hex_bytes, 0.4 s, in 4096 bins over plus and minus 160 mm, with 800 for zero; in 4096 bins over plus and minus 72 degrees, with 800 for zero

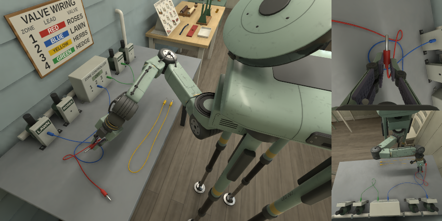R -270 626 403, -59 81 -6, -71 -48 52, 13. Base. Camera 726, 2 72 69, 100 -3 0

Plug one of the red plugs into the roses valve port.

593AA28927667DAB61F12800800800
